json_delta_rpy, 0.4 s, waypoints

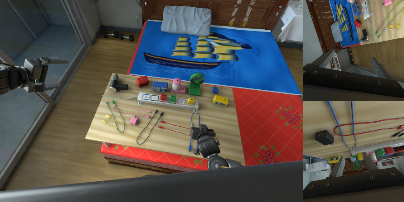R 426 -296 854, 74 -17 -65, 22 97 0, 54. L 573 328 1173, 66 -44 -62, -35 55 -76, 110. Base. Head -5 57. Camera 120 -6 1612, 55 -5 -84, -9 -100 0

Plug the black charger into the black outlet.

{"right": {"position": {"x": -57.3, "y": -65.1, "z": -33.9}, "rotation": {"roll": -0.1, "pitch": -0.5, "yaw": 0.4}}, "left": {"position": {"x": 0.4, "y": 0.0, "z": -0.2}}}
